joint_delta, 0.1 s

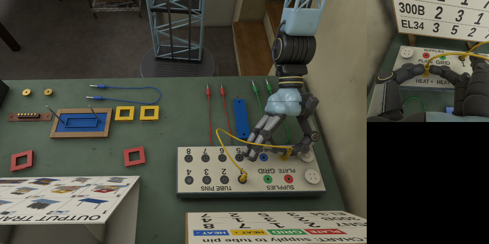R joints -52 71 -25 86 42 -23 88, 880 436 94, 83 7 -55, 13 -99 7, 7, tips 0 -19 158, 30 105 171, 0 12 160, -30 103 173. Torso joints 702. Camera 1130 192 678, -48 -7 -88, -12 99 -2

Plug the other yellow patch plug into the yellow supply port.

R480489443472562666453509t500499500i500516489m500508500r500520486
